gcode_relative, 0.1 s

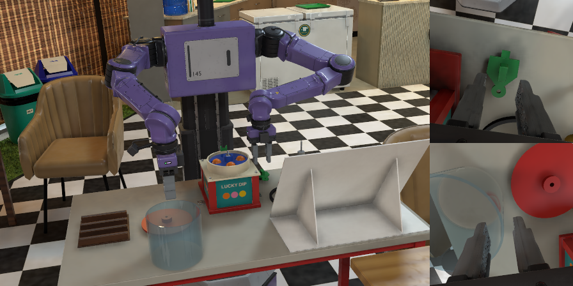R 664 -239 159, 0 0 -100, -100 1 0, 30. L 335 122 75, 0 0 -100, 3 100 0, 37. Base. Camera 1896 -327 770, -92 17 -36, 20 98 -5

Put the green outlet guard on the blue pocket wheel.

T2 G91 G1 X-0.3 Y0.2 Z-0.6
